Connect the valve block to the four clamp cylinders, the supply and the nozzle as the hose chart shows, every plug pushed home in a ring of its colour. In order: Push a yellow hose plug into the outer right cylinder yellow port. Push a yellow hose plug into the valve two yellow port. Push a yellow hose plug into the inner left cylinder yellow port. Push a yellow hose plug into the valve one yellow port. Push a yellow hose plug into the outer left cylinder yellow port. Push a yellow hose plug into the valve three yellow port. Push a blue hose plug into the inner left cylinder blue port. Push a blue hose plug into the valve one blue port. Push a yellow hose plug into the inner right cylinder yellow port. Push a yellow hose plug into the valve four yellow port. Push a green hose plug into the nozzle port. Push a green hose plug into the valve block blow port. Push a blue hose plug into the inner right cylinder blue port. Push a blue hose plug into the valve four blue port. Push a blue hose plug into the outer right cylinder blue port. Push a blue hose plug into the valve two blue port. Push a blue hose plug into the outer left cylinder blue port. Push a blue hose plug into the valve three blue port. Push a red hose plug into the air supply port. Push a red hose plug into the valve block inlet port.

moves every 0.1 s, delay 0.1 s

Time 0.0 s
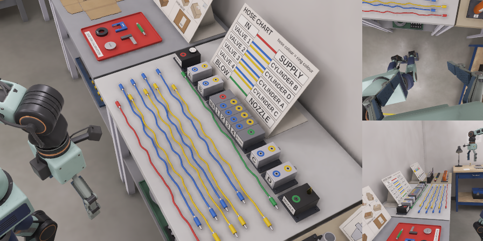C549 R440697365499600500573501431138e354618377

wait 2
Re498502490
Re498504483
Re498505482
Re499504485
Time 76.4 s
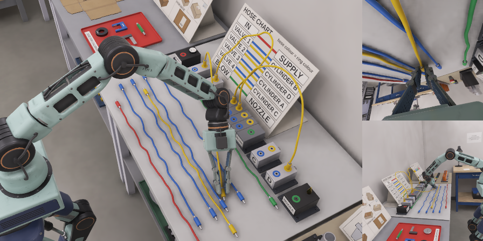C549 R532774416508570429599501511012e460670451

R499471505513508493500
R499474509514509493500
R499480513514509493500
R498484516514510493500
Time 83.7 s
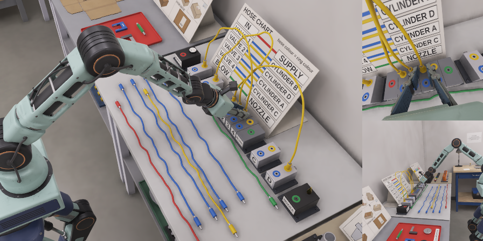C549 R550760483563571533546501411024e455648429

R466488483502504506500
R462487481502506508500
R459487481503507510500
R460489486503508512500
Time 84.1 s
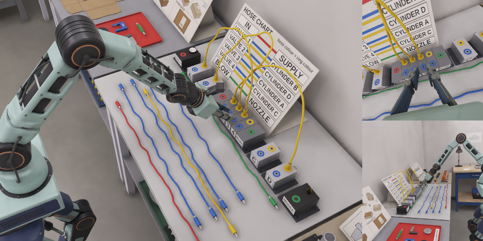C549 R535754476558575531539508408024e446638424

R465493495504510514500
R470496508504510515500
R475498516504511516500e479495529
R477497519505511516500e482499529
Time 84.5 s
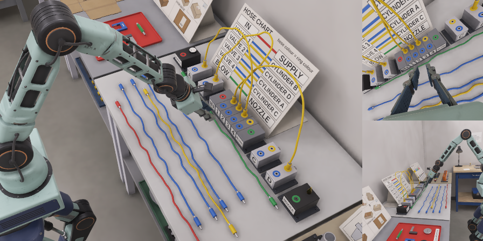C549 R521751475546584528522520405024e434630427

R477498520505511515500e487501523
R477499519505511515500
R477500519504511516500
R478500518504511516500
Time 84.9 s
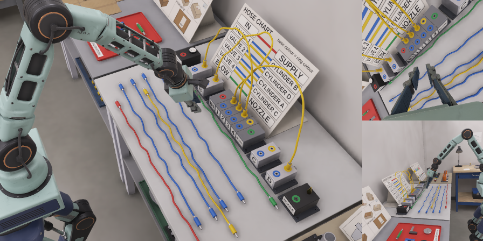C549 R511750483531591528500529404024e427630436

R478499518505511515500
R478500518505510515500
R476501519505510516500
R476502519505511515500
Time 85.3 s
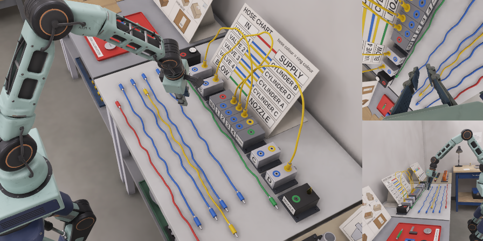C549 R501750491514594530477533408024e427631440

R476503518506511515500
R475505519506511515500
R475508519505511515500
R475509519505510515500
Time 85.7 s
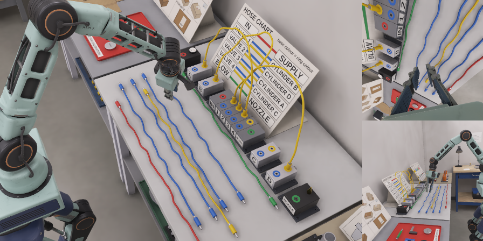C549 R490752499498593536455532417024e428633442

R474509519505510516500
R475509518505511515500
R473509519505511515500
R473509518505510515500
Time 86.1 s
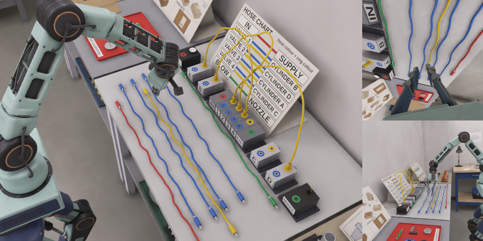C549 R479756507484588544435524428024e431636445

R474510519506510515500
R474510519506511515500
R474511519505511515500
R476513520505510514500
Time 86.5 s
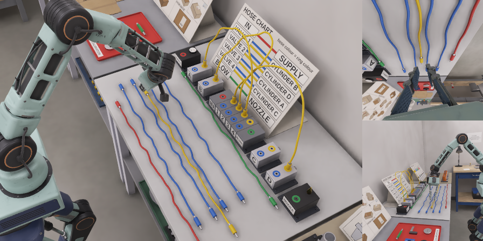C549 R467760516473580554420513441024e435639446

R481516519504509512500e511514510
R486515516503507509500
R491512511502504506500
R496508506502502504500
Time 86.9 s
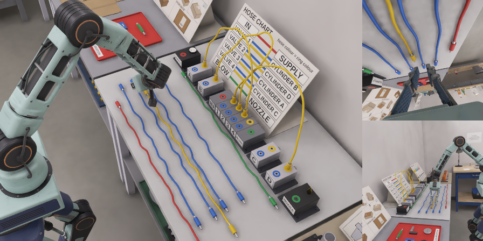C549 R459766523468572561412501452024e439644450

hold
R500500501500500500500
hold
hold
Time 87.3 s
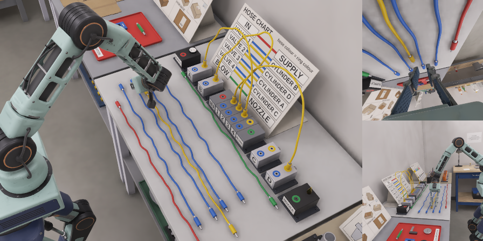C549 R458768524467571562412500453024e441646450

hold
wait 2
R495503509500501500500
R490505519
R487507523499501501500
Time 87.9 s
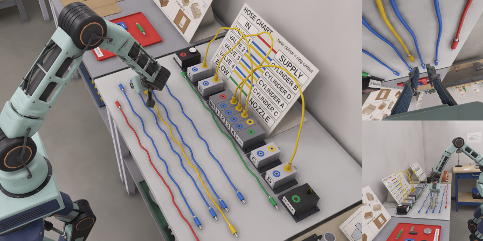C549 R456769528467571563412500453024e441647452

R489508520
R493510512500501500500
R498511505
R500510501
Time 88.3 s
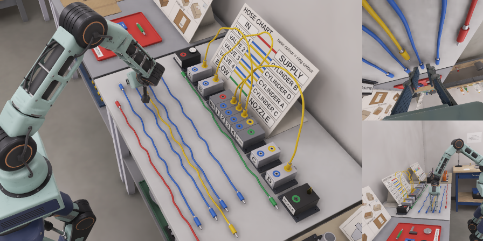C549 R453772534467571562411499454024e440649456

R500507500
hold
R500503500500500500490
R500503500500500500490
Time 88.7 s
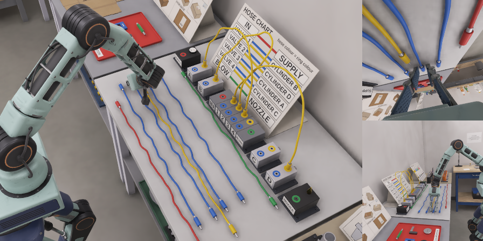C549 R453774534467571563411499455024e442651456

R500503500500500500490
R502502500499501499485
hold
hold
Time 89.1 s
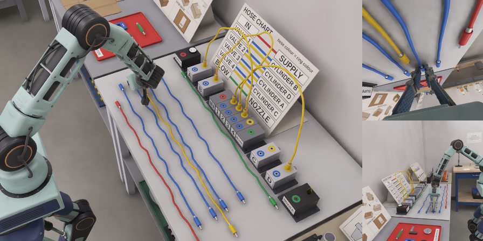C549 R453774534467571563411499455012e441651456

R501502500500500500500
hold
hold
hold
R502489500498497495500
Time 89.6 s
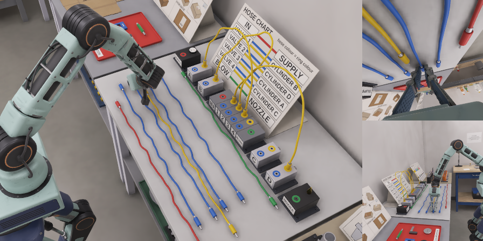C549 R453774534467571563411499455012e442651456

R503477500496493490500
R505472499495490486500
R510475498495489485500
R516481497495489485500
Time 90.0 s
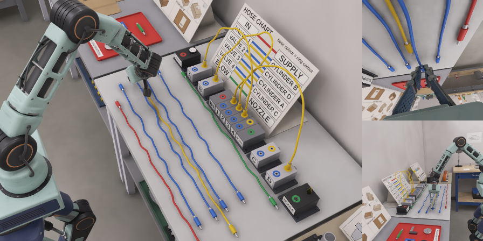C549 R454767534471577557416508447012e434644455

R518485496495488485500
R517487495495489485500
R517488495495489485500
R517487495495489485500
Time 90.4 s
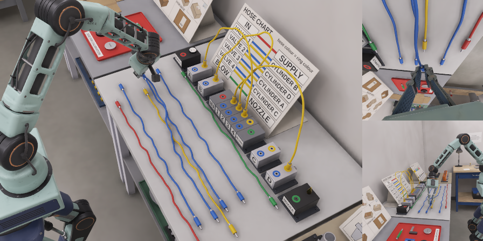C549 R462759532482587546432523430012e425639455

R518488495494489484500
R517488494494489484500
R517488495495489484500
R516488495495489485500
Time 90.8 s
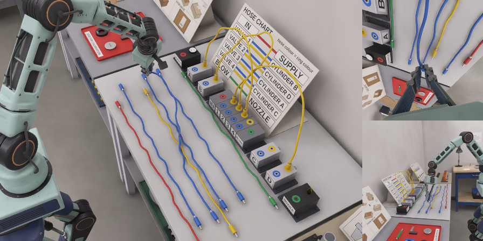C549 R469754530495593538449530419012e421637456

R517489495495489485500
R518491494495489485500
R520493492495488484500
R521496491495489485500
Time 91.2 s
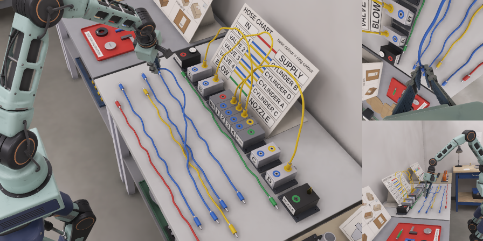C549 R477750527510594532471533410012e416635456

R523498491494489484500
R525500491494489484500
R524501491495489485500
R524501490495489485500
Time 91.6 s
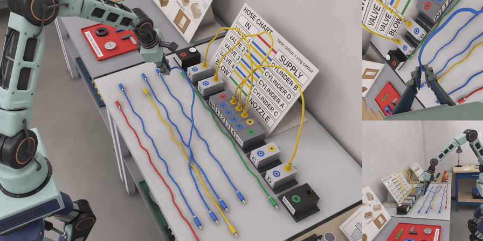C549 R488749523529592527498529404012e413634457

R524500490495489484500
R524500490495489484500
R524501490495489485500
R525503493495489485500
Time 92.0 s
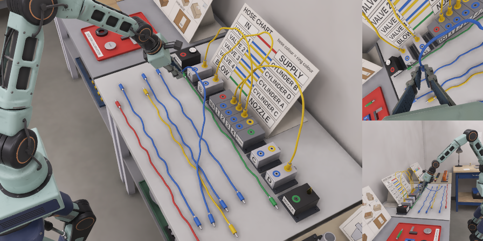C549 R498749519543586527518521404012e412635457

R526505497495489485500
R528508503495490485500
R529511509496490485500
R526511512497492489500
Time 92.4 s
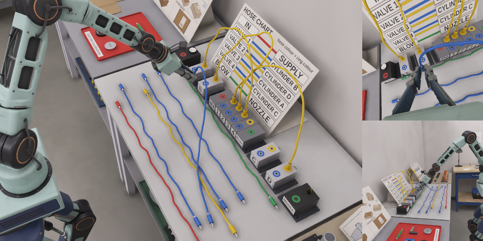C549 R511752519558576530539506408012e415641464

R521510511498495493500
R514507508499498496500
R508504505
R503502502
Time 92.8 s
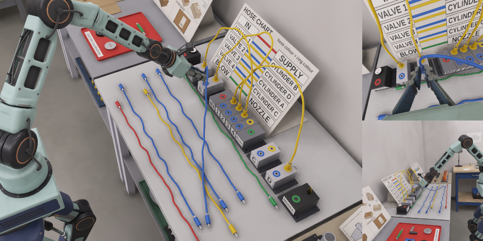C549 R519755523563571532545500411012e418646468

hold
hold
hold
hold
hold
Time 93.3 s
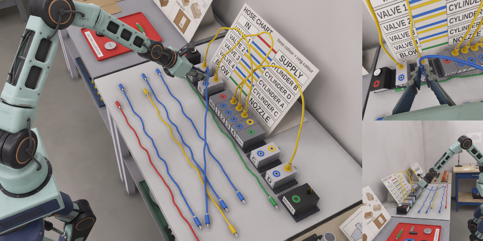C549 R519756523563571532545500411012e419647469

hold
R500502500
R500504499
R500505499
R500505500
R499505500
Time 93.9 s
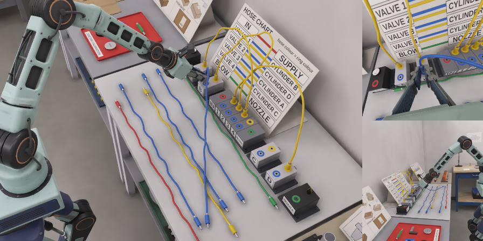C549 R519757523563571532545500411012e419648469

R499505500
R499506499
R499507499
hold
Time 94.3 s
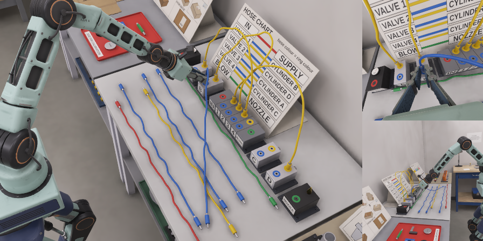C549 R519759523564570533545500411012e419649470

hold
R499511499498500503500
R499515499497500504500
R499515499498500504500
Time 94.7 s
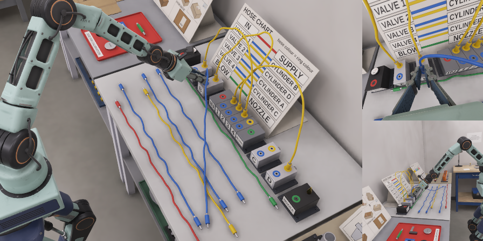C549 R519760523563571532545500411012e420649470

R499516499
R498517499498500502500
R497512499499500500500
R498507499499500500500
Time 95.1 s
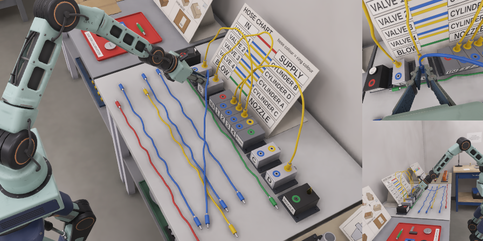C549 R519761523563571532545500411012e420650471

R499501500
R500499500
R500497500
R500497500500500500500
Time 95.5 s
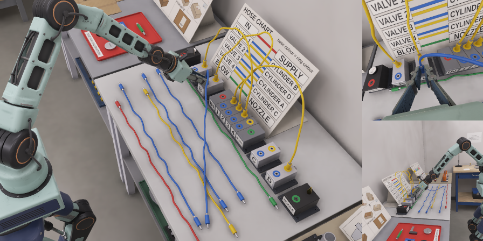C549 R519761523563571532545500411012e420650471

hold
hold
R500497500501500499512
hold
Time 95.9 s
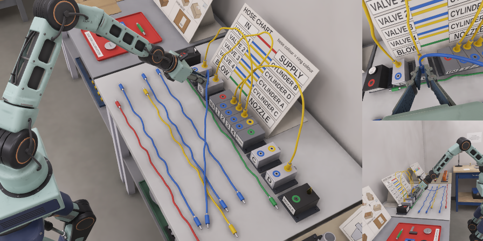C549 R519761523562571532545500411012e420650470

hold
hold
R494500497499500500500
R485495492498499501500
